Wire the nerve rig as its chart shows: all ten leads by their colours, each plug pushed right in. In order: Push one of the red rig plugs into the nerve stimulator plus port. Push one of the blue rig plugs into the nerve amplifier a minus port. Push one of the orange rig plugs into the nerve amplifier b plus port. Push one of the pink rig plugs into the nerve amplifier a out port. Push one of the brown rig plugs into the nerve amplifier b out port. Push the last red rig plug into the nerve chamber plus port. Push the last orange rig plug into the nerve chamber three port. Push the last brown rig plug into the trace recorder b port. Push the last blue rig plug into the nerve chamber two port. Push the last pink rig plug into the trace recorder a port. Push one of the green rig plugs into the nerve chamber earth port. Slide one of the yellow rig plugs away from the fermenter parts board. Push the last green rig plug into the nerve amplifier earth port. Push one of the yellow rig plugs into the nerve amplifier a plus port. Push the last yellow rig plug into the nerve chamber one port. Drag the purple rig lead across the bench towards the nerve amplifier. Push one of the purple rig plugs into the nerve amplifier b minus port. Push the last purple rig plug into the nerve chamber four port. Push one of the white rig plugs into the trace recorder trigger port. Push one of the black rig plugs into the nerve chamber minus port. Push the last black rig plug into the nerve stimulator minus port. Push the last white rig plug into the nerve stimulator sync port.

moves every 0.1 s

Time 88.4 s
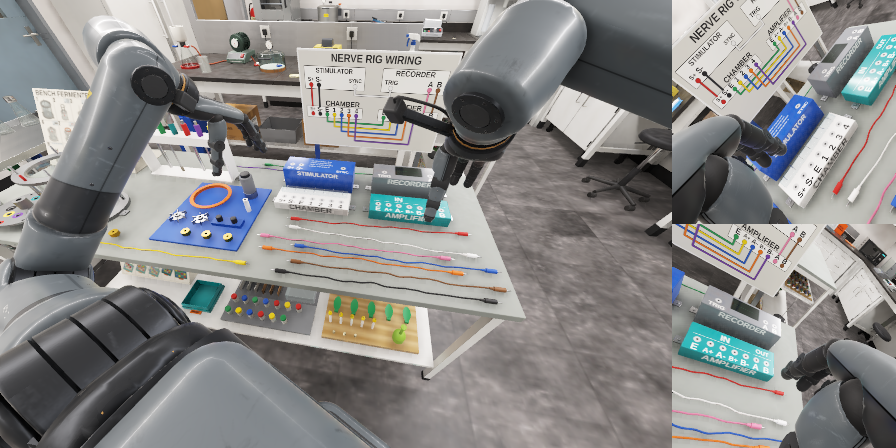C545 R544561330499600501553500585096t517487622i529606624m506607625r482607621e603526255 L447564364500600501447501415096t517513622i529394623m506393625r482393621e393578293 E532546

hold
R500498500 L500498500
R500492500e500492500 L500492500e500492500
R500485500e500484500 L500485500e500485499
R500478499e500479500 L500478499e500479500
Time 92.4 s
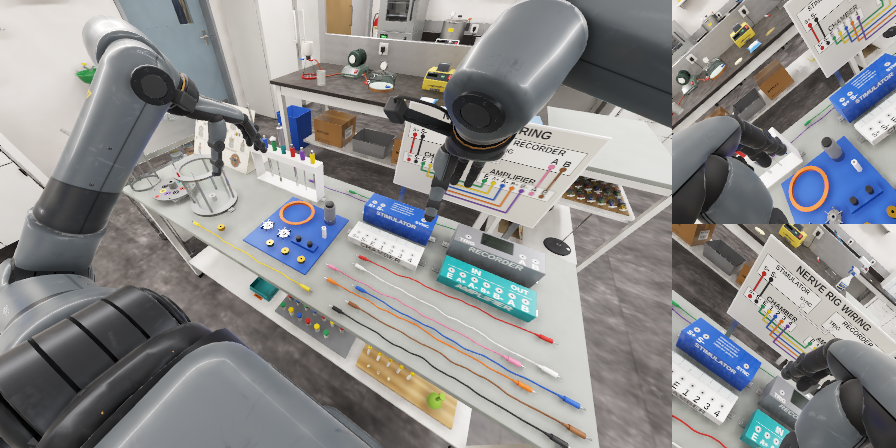C546 R544561329499600500553500585096t517487622i529606623m506607625r482607621e601526252 L447564364500600500447500415096t517513622i529394623m506393625r482393621e391578290 E532546

B545500508
B533500505
B517500501
hold
hold
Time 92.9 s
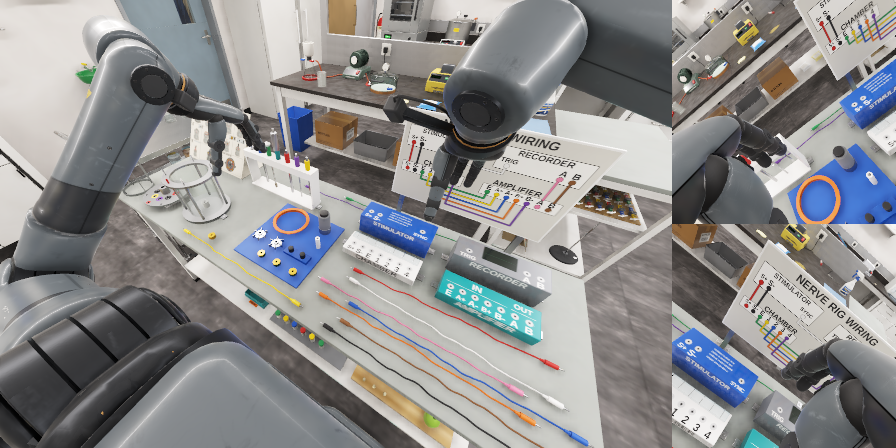C546 R544561329499600500553500585096t517487622i529606623m506607625r482607621e602526255 L447564364500600500447500415096t517513622i529394623m506393625r482393621e393578292 E532546

hold
hold
hold
hold
hold
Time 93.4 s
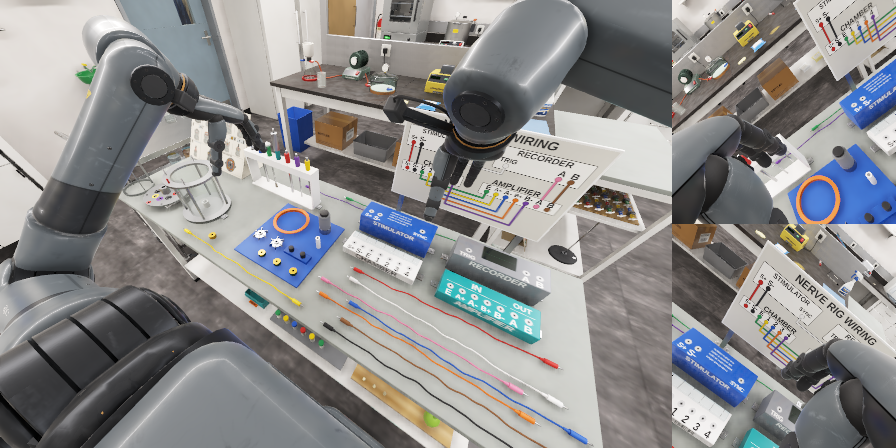C546 R544561329499600500553500585096t517487622i529606623m506607625r482607621e602526255 L447564364500600501447501415096t517513622i529394623m506393625r482393621e392578292 E532546

hold
hold
hold
E490502
E464507
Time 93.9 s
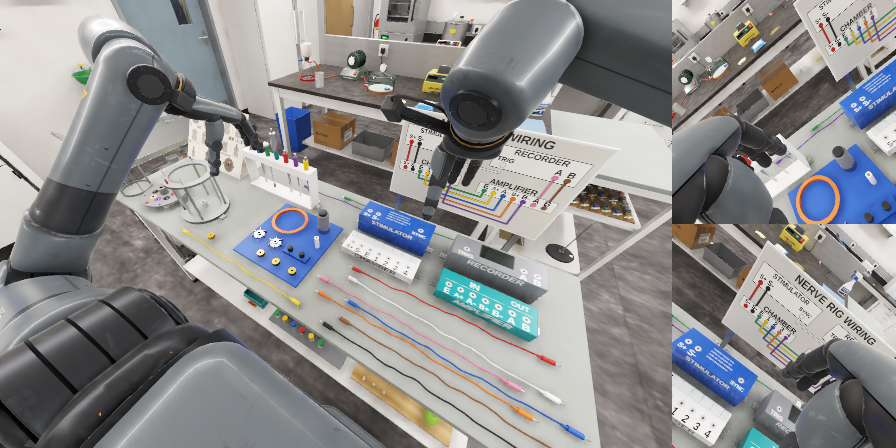C546 R542561330499600501551500586096t517487622i529606623m506607625r482607621e602526257 L445564363500600501449501414096t517513622i529394623m506393625r482393621e391578291 E531546

E431514
E405519
E396521
E409518
E439512
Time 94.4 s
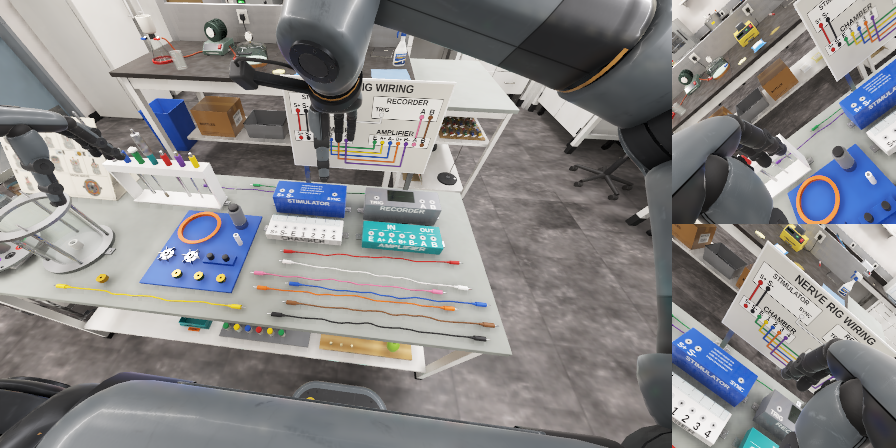C551 R492559340499600500507500600096t517487622i529606623m506607625r482607621e579524302 L390562325500600501493501400096t517513622i529394623m506393625r482393621e376576237 E504551

hold
hold
hold
hold
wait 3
Rm500495500r500499500
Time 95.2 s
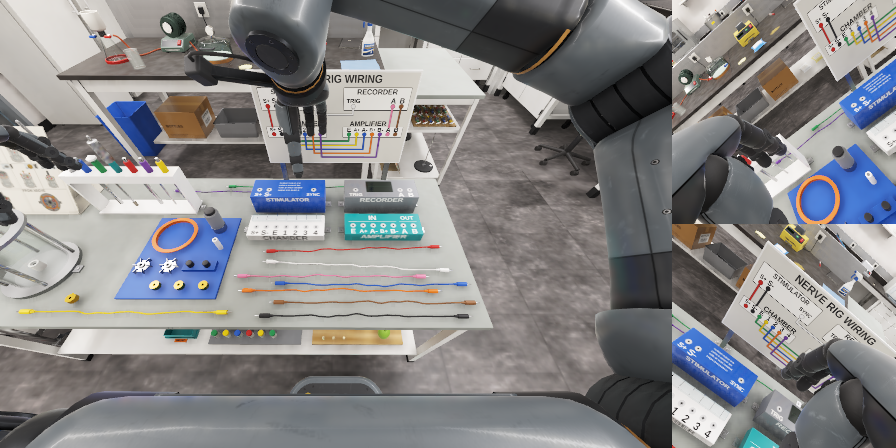C552 R484559339499600500500500600096t517487622i529606623m506607625r482607621e574524308 L384562317500600501500501400096t517513622i529394623m506393625r482393621e376576228 E500552

Rm500471496r502482501
Rm500447478r504452490
Ri500499500m500448461r505439462
Rm500470457r503458451
Rm500489473r501484463
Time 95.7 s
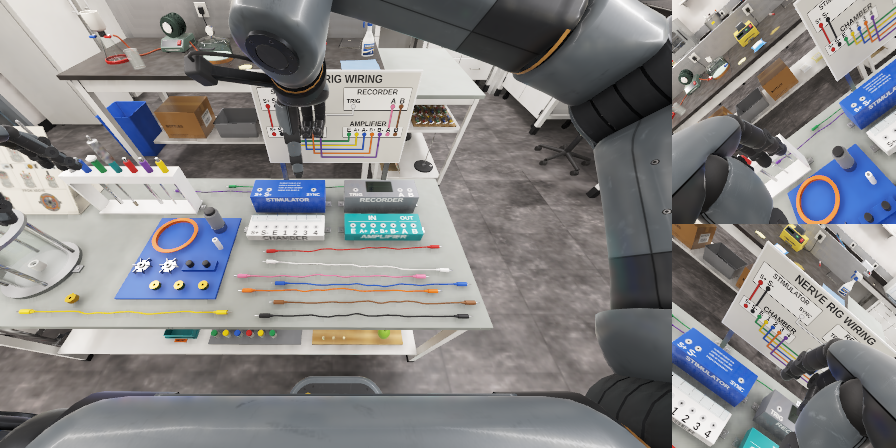C552 R484559339499600500500500600071t517487622i529605624m506545581r487541579e574524308 L384562317500600501500501400096t517513622i529394623m506393625r482393621e376576228 E500552

Rm500499490r500497481
Rm500499497r500500492
Rr500500496
Lr500501500
Lr502518501
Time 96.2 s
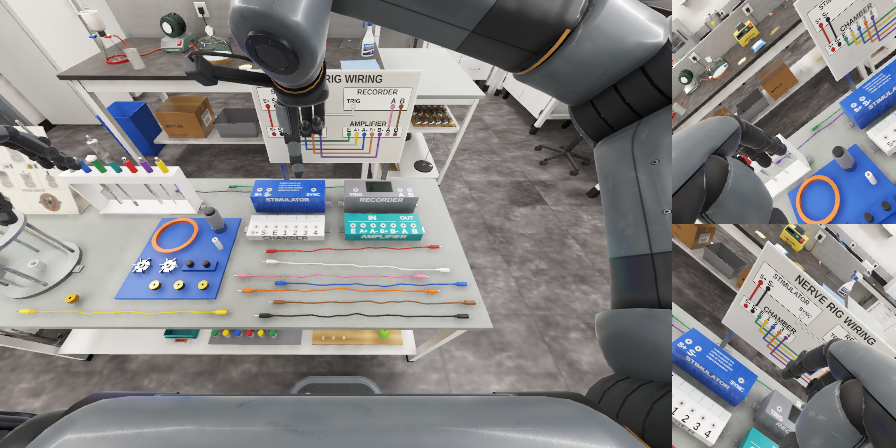C552 R484559339499600500500500600071t517487622i529605624m506544575r487541567e574524308 L384562317500600501500501400096t517513622i529394623m506393625r482393621e376576228 E500552

Lr504547491
Lr505561462
Lr503544447
hold
hold
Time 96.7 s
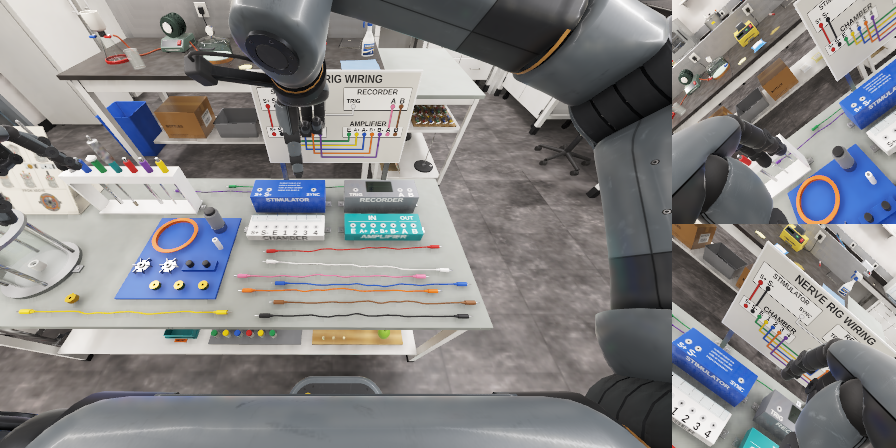C552 R484559339499600500500500600071t517487622i529605624m506544575r487541567e574524308 L384562317500600501500501400096t517513622i529394623m506393625r487460570e376576228 E500552

Lr500500495
hold
R499501499499500501500
R496502497498500504500
R492505494495500508500
R488507490492501512500e505508501
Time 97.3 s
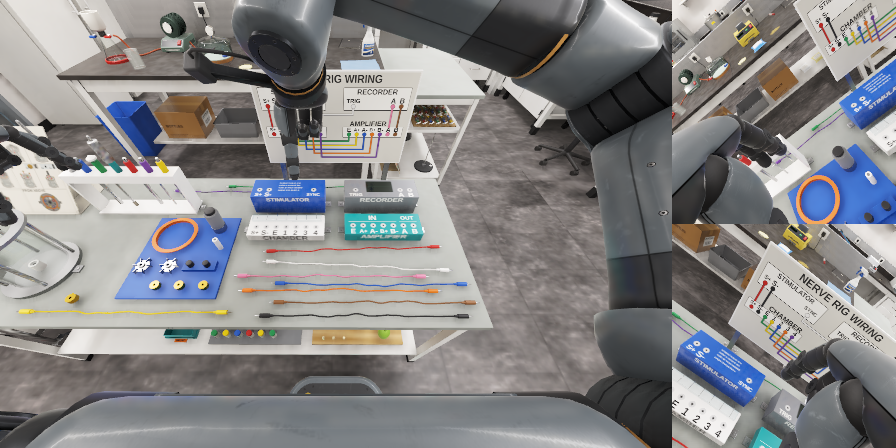C552 R483559338495600498500502600071t517487622i529605624m506544575r487541567e574526308 L384562317500600501500501400096t517513622i529394623m506393625r487460567e376576228 E500552

R483508486489502517500e507511501
R479507482486503522500e509515501
R475504478482504526500e511520501
R473498475477507529500e512521500
R473491474472509533500e513525499
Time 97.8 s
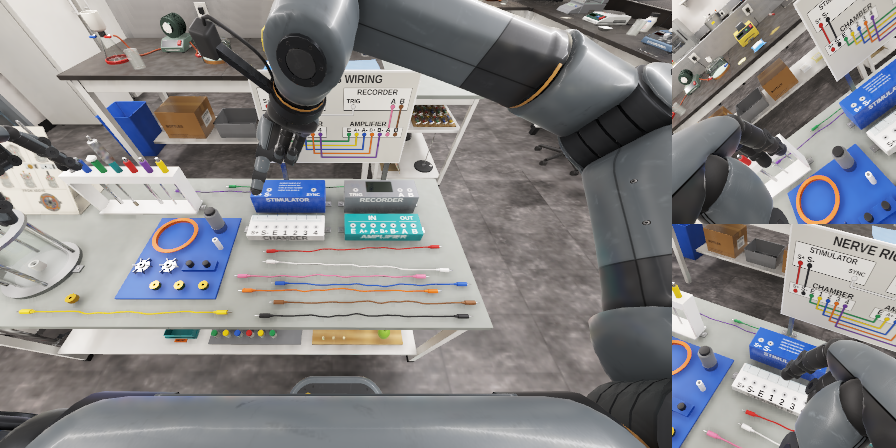C552 R468562326453583471499533594071t517487622i529605624m506544575r487541567e579534309 L384562317500600501500501400096t517513622i529394623m506393625r487460567e376576228 E500552

R474482476468512535500e515528498
R478472480463515537500e516530496
R483462486457518539500e519532493
R491454498451520540500e519534491
R502450512447521540500e518534489
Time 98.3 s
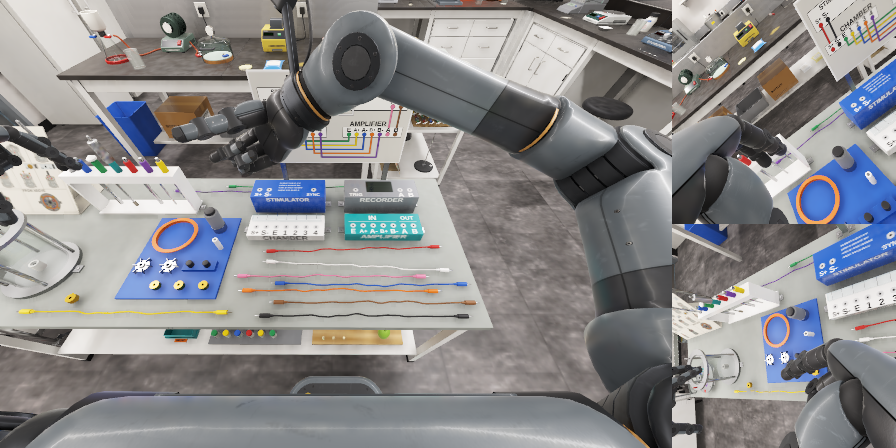C552 R456542318408503460480583552071t517487622i529605624m506544575r487541567e587549306 L384562317500600501500501400096t517513622i529394623m506393625r487460567e376576228 E500552

R514450528442522539500e519537486
R527456543438523539500e519537483
R540467556436523540500e521536479
R552483566434523540500
R562502572433523540500
